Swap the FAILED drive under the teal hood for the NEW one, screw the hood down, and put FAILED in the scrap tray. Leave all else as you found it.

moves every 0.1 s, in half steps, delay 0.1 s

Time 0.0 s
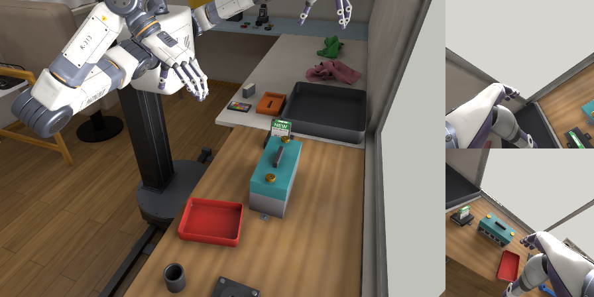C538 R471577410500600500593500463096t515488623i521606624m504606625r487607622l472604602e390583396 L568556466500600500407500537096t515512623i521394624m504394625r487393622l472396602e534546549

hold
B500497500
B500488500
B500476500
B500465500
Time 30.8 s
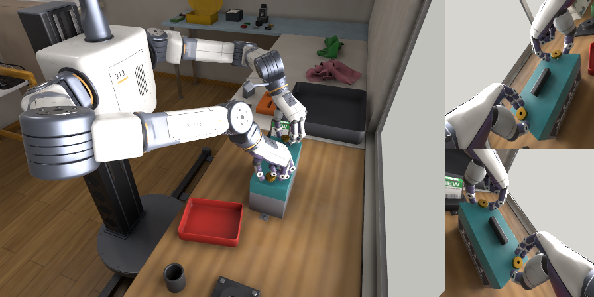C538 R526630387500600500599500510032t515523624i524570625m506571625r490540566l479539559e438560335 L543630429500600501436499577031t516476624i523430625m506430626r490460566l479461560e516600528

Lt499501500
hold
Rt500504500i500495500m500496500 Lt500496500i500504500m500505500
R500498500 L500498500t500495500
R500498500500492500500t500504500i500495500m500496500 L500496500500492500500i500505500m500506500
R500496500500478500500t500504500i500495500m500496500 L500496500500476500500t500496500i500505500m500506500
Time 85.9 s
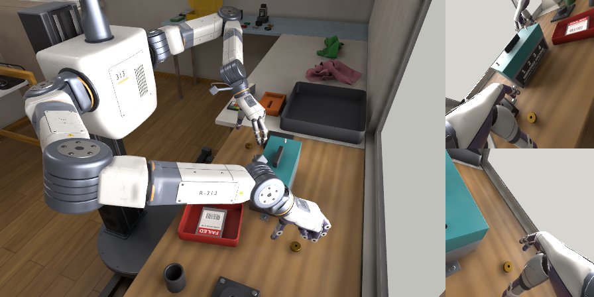C538 R540647355500600500599500510096t515488623i524606624m506601626r490540566l479539559e439575333 L518647461500600500436500577096t515512623i523394624m507394625r490460566l478461560e502578560

hold
hold
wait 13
R500504500t500517501i500484501m500488500 L500504500t500489501i500512501m500512500
R502510499 L500508500
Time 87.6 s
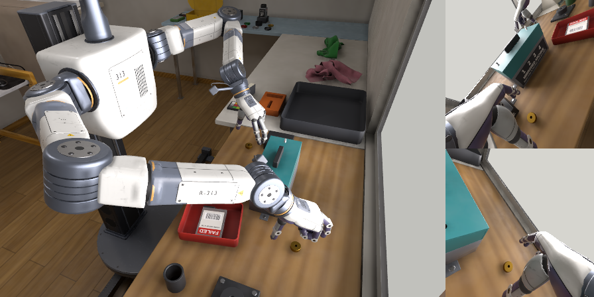C538 R540647355500600500599500510096t515489623i524605624m506606625r490540566l479539559e439576333 L518648461500600500436500577096t515511623i523395625m507394625r490460566l478461560e502578560

R502514499t500514501i500488500m500489500 L500514500t500486501i500512500m500512500
R502518499t500513500i500488500m500488500 L500518500t500488500i500511500m500512500
R500520500t500514500i500487500m500488500 L498520501t500488500i500512500m500512500
R500522500t500513500i500488500m500488500 L498520501t500488500i500511500m500512500
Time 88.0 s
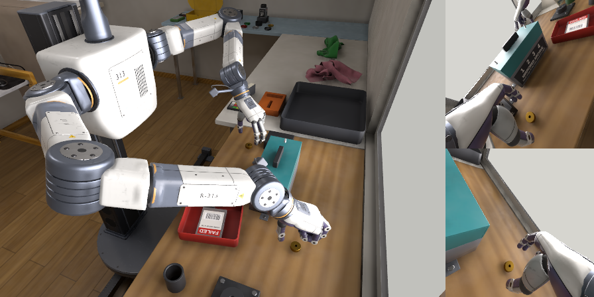C538 R540650355500600500599500510060t515510625i524584625m506588625r490540566l479539559e440577333 L518650461500600500436500577066t515494625i523413626m507412625r490460566l478461560e503579560

R500524500t500503500i500495500m500488500 L500524503t500489500i500511500m500512500
R500526500t500502500i500496500m500495500 L501528502t500499500i500501500m500501500
R499528498t500502500m500495500 L500530500t501492499i500504499m500504499r500500499l501500498
R499528498t500506499i500496500m500498499 L499528498t500497500i500503500m500503500r500500501l501500500
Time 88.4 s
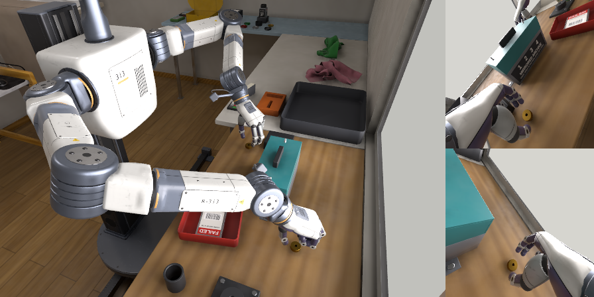C538 R540655355500600500599500510042t515518625i524575625m506576626r490540566l479539559e441580334 L518655461500600500436500577047t515484625i523423626m507422625r490460566l478461560e503582559

R500526500t500502500i500499500m500498500 L500524500t500496500r500500501
R500520500t501509498i500495499m500495499r500501499l500500499 L500520500t500495500i500503500m500503500r501500500
R500510500t500499500i500501500m500499500r500501500l500499500 L500512500t499500500i500501500m500501500r501500500
R500504500 Lt500501500r499500500
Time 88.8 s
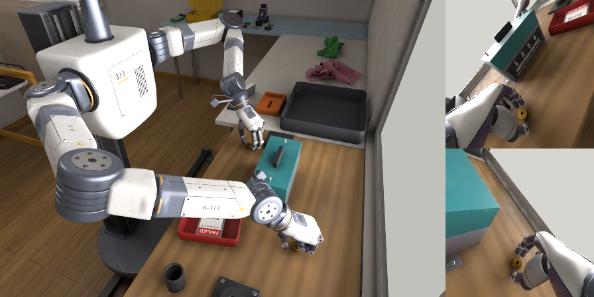C538 R540660355500600500599500510031t516525623i524570625m506572625r490540565l478539559e441582334 L518660461500600500436500577036t515478624i523427625m507427625r490460566l479461560e504584559

Rr500500501 Lr499500500
hold
hold
Rt500505500i500495500m500496500 Lt500495500i500505500m500505500
hold
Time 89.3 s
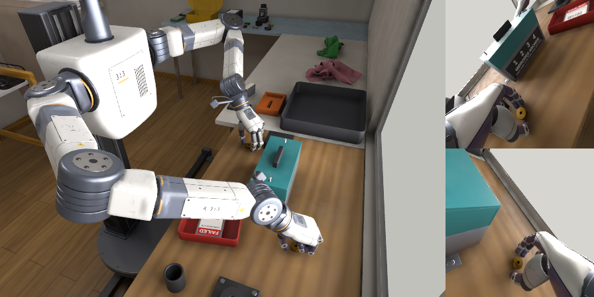C538 R540660355500600500599500510035t515522624i524572625m506572625r490540566l478539559e441582334 L518660461500600500436500577036t515479624i523428625m507428625r490460566l479461560e504584559

Ri500495500m500496500 Lt500495500i500505500m500505500
Rt500503500i500495500m500496500 Lt500496500i500505500m500505500
Rt500503500i500495500m500496500 Lt500496500i500505500m500505500
Rt500503500i500495500m500496500 Lt500496500i500505500m500505500
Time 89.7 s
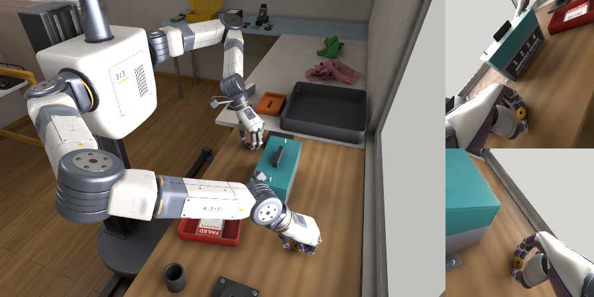C538 R540660355500600500599500510023t515527624i524565625m506566625r490540566l478539559e441582334 L518660461500600500436500577023t515473624i523435626m507435625r490460566l479461560e504584559

Rt500504500i500495500m500496500 Lt500496500i500506500m500505500
Rt500499500i500497500m500496500 Lt500497499i500502499m500501499
Rt500502500m500499500 Lt500491497i500503498m500503498r500500498l500500498
Rt501508498i499497499m500498499r500500498l501501499 Lt501486496i499505498m499505497r500500497
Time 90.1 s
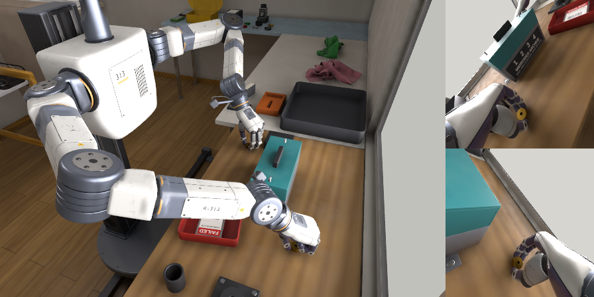C538 R540660355500600500599500510020t515527625i524562626m506563625r490540566l478539559e441582334 L518660461500600500436500577019t515471624i524437625m507437625r490460565l479461558e504584559

Rt501514496i499495498m500496498r500500497l501501497 Lt501486496i499507498m499506497r500500497l501500497
Rt501515496i499493498m500495498r500500497 Lm500507497r500500497
R500494500t501514496i499492497m500494497r500500497l501500497 L500492500r500500497l501500498
R500482500r500500497 L500480500m500506498r500500497l500500498
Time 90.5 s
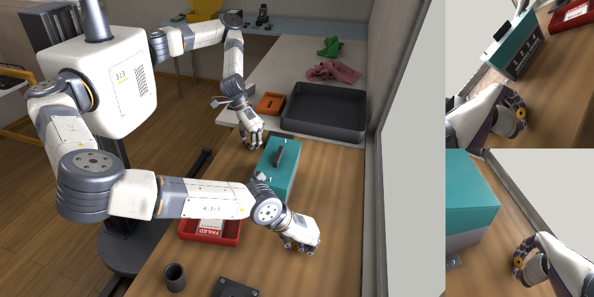C538 R540659355500600500599500510018t515529624i524562625m506563625r490540562l479539556e441582334 L518659461500600500436500577018t515470624i524437625m507437625r490460561l479460556e504584559

R500454500500494500500r500500497l500500498e492476496 L500450500500494500500r500500497l500500498
R500418500500486500500m500494498r500500497l500500498e487468492 L500412500500484500500
R500388500500476500500e487462492 L502380499500474500500r500499497l500499498
R498374501500472500500r500501497l500501498 L502364496500470500500e498438494
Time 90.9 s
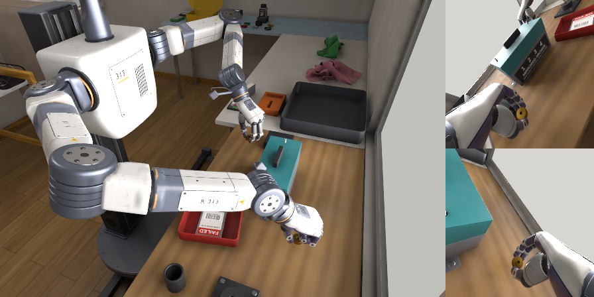C538 R540646355500600500598500519018t515529624i524562625m506563625r490540559l479539554e439577333 L518645461500600500429500571018t515470624i524437625m506437625r490460559l479460553e502578560

R494374515500466500500 L515370481500466500500e513436470
R483386540500462500500 L538388454501464502500r500499499l500499498e532432433
R470414570501462502500r499501499l500501499 L560422424501462502500
R460450596500464503500 L577458404502464499500
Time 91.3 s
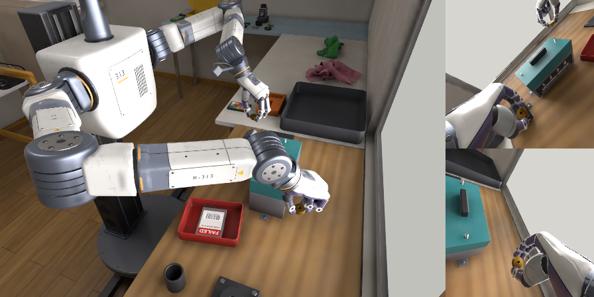C538 R537624362501600500591499542018t515529624i524562625m506563625r490541557l478541552e436570332 L525623453500600500414500551018t515470624i524437625m506437625r490459557l478459551e508565549

R453482611500466503500 L585488393502466499500r500499499
R449496619500466500500r500501499l500501499e501490502 L588500391500468500500e543488365
R457510598502472499500e504496502 L572512410500472500500e529496385
R473524561503480500500 L545526443499480498500e516504422
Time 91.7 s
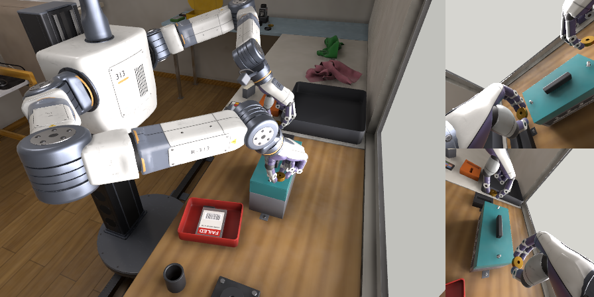C538 R528622383501600499579500561018t515529624i524562625m506563625r490543556l478542551e436568332 L541622433499600500405499532018t515470624i524437625m506437625r490458556l478459551e516562524

R488528527501488502500 L521528474500486497500e509512463
R497518510 L510518493e505510486
R500506503500498500500 L504506499499498498500e502506499
R498500501 Le500500503
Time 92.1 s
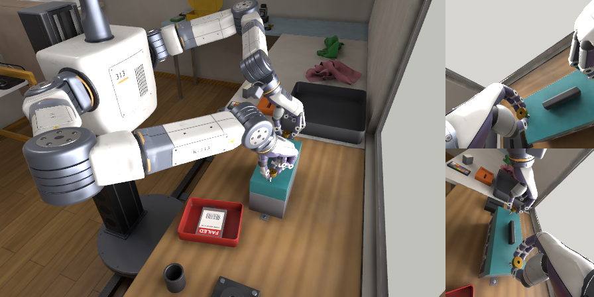C538 R526626387500600500576500565018t515529624i524562625m506563625r490543556l478542551e437570332 L544625429500600500403500526018t515470624i524437625m506437625r490458556l478459551e517564519

L498500501
hold
R499502498 L499504498
R496506498 L497506500
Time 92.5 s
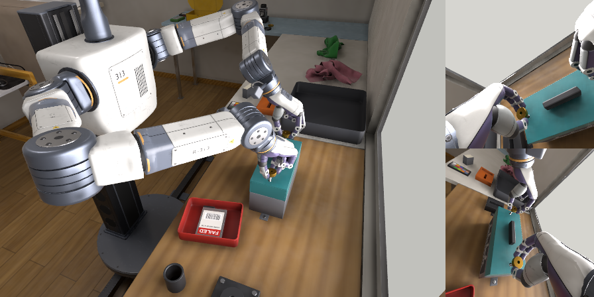C538 R526626387500600500576500565018t515529624i524562625m506563625r490543556l478542551e437570332 L543626429500600500403500526018t515470624i524437625m506437625r490458556l478459551e517564519

R497512500 L497512500
R499518498 L500516500
R500518500 L500518500
R500514500500504500500 L500514500500506500500
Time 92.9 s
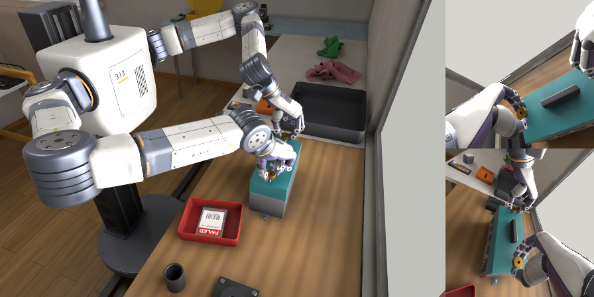C538 R526629387500600500576500565018t515529624i524562625m506563625r490543556l478542551e437571332 L543629429500600500403500526018t515470624i524437625m506437625r490458556l478459551e518566519

R500508500500528500500 L500508500500530500500
R500502500500556500500 L498502501500556500500
R498500501500574500500 L498500501500574500500e491508552
R498500501500578500500e506468511 L498500501500578500500i498508498r499499500
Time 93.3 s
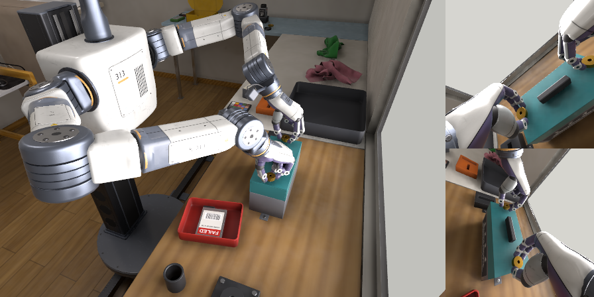C538 R526629387500600500594500533018t515530624i524562625m506563625r490543556l478542551e436566333 L543629430500600500420500560018t516470624i524437625m506437625r490458556l478459551e517568525

R500500500502566499500t503514496 L500500500500566500500
R500500500502538499500 L500500500498536501500
hold
R500500500 L500500500500502500500
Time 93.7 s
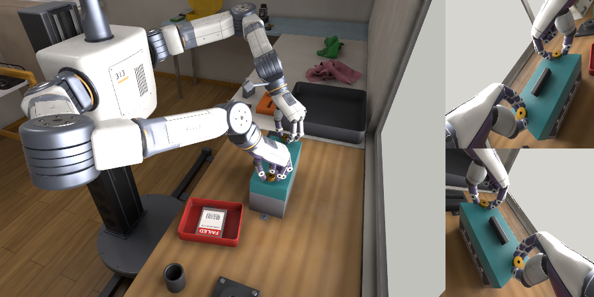C538 R526629387500600500599499510018t515530624i524562625m506563625r490543556l478542551e437564334 L543629430500600500436500576018t516470624i523437626m506437625r490457556l478459551e516569530

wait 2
Rt502511497i499494498m500494498 Lt500490498i499507498m500505499
R500502500t501504499i499498499m500498499 L498502501t500496499i500503499m500502499
Rt500499500i500501500m500501500 Lt500501500i500499500m500499500
R497500500t500497500i500503500m500503500 L497500502t500503500i500497500m500497500
R487500500t500496500i500505500m500505500 L493500510t500505500i500495500m500495500
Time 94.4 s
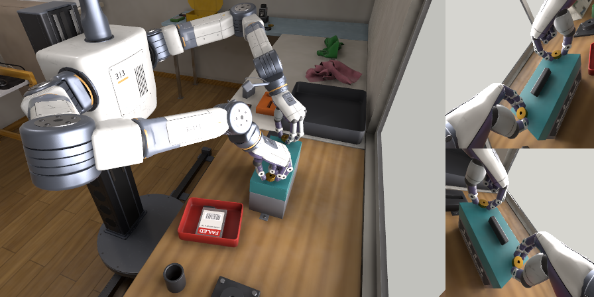C538 R526629387500600500599500511021t515528624i524563625m507564625r490543556l478542551e437564334 L543629430500600500436500577021t516471624i524435626m506436625r490457556l478459551e516569530

R480500493t500495500i500507500m500506500r500498503l500499501 L484500515t500505500i500494500m500494500r500500503l500501501
R483500470t500497500i499506500m500505500r500498506l501497503 L467500500t499503500i500495499m500495499r500501504l501502505
R496500455i499503500r500498506l501498506 L459500479m500499499r501504505l501501504
R525500466r500500503l500499504 L484500459i499502499r500502505l500500504
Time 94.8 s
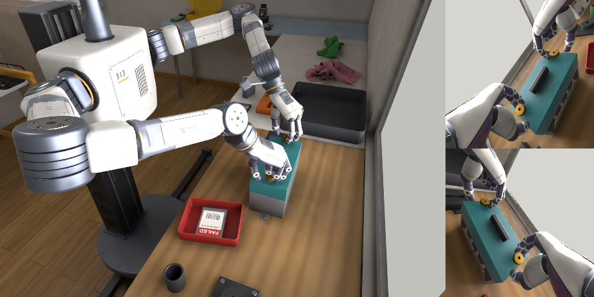C538 R524629383500600500599500511035t515524624i525576626m507572625r490540561l479540554e433565331 L539629430500600500436500576037t515476624i524428625m506422626r490459560l478460555e516568531

R546500501i498495499m500499500r500500502l500500502 L527500459i500502500m501508498r500500504l500501504
R541500551i500497500r500500502l500500502 L566500495m500504500r500499503l501501504
R514502582498500501500m500499500r500500502 L573502537r500500502e495506524
R471498567m500499500r500500502 L538500567m500500501r500500502e485498554
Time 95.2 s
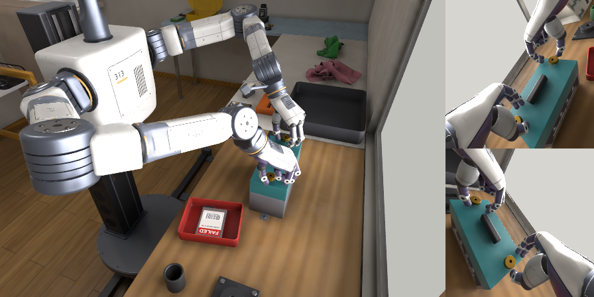C538 R529630388499600500599501510039t509516624i524571625m507571625r490540564l478540558e440565336 L546629427499600501436499577039t523483625i524429625m506430625r490460565l479461559e517570528

R448496534t507508500r500500502l501500502e480486490 L500500566t491493499
R457500477t502503500e459492476 L459502526
R481500442 L444498480t500499500
R501500429 L443500455
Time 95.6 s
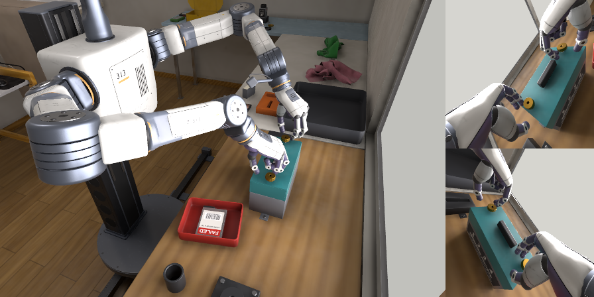C538 R522629391500600500599500511033t515524624i524571625m507574626r490540566l479539559e436563333 L545629436501600500435501576034t514477624i523426625m506429625r490459566l479461559e515569534

R509502436m498493499 L448500451i501508500
R527502467i499496499 L481500455i500509499
R545500506i499494499m500499500 L525498463i500503500m501508498
R541500554e551490534 L566500498i500499500m500503499
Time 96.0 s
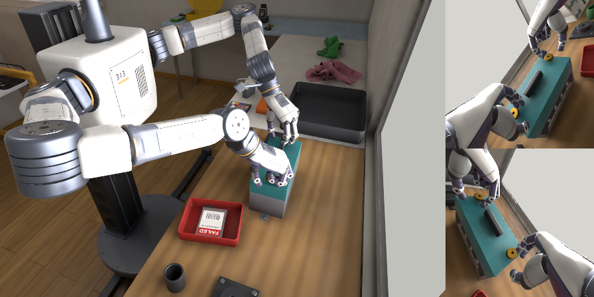C538 R527629382500600500599500510031t515523624i524570625m506570625r490540566l479540559e436565333 L540629425501600500436500577031t515477624i524431625m507429625r490459566l479461559e517569526

R515502579i500500501m500501500 L575504536i500499500m500501500
R471498565i500501500 L538500564i500499500m500499500
R447498533t508508500 L497500565t492492499e482496562
R459500479 L458502524
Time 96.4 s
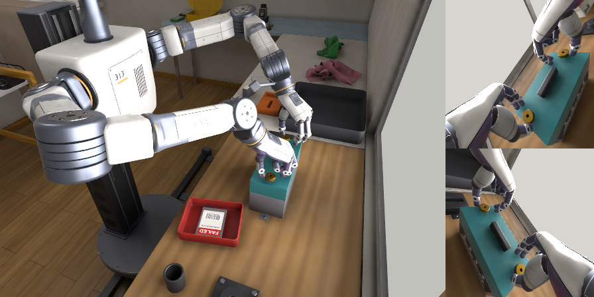C538 R526629393500600500599500511033t514522624i524570625m506570625r490540566l479540559e439563336 L548629433500600500436500577033t516478625i524430625m507430625r490459566l479461559e515570534

R482500443t500501500 L444498480t500499500
R500502430 L443500455
R508504434m499494498 L447502450i501508499
R526500468i499496500m500496499e508500504 L481500455i500509499
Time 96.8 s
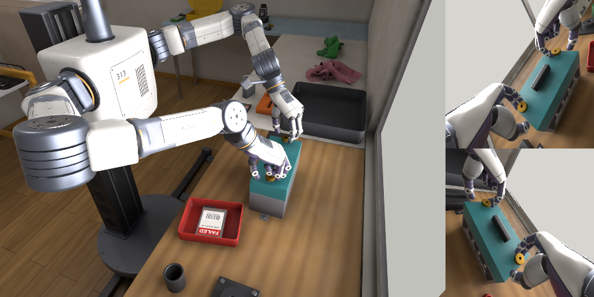C538 R524630382500600500599500511034t515524624i525575626m506571625r490540566l479540559e433565331 L539629430500600500435500576036t515477624i524428625m506423626r490459566l479461559e516568531

R545498506i499494500m500499500e539492525 L527498462i500502500m500508499
R541500554 L566500498m500503500
R515502579i500499500 L573504537i500499500m500501500
R472500566i500501500 L538500564m500499500
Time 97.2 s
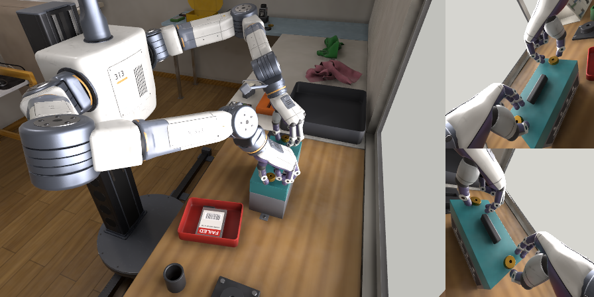C538 R530630386499600500599501510036t509519624i524570626m506570625r490540566l479540559e440563336 L545629426499600501436499577035t521481625i523431625m506431625r490459566l479461559e517570528

R448498534t508508500i500501500 L497500562t492492499e484500558
R459500479t503503500 L458502524e490494530
R481500442t501501500 L444498480t500499500e501492494
R501502429 L443498455e509494468
